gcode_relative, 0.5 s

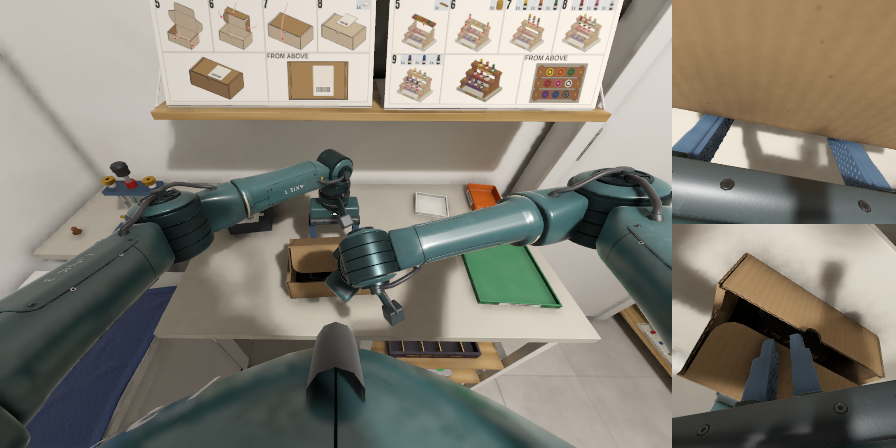R 392 -33 109, 48 3 -88, -65 68 -33, 14. L 532 4 45, -8 1 -100, -6 100 1, 90. Base. Head 0 46. Camera 110 0 540, 70 0 -72, 0 -100 0

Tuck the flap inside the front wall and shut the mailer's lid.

T1 G91 G1 X-2.7 Y0.1 Z-12.4 A-0.4 B7.3 C0.5 S13.8
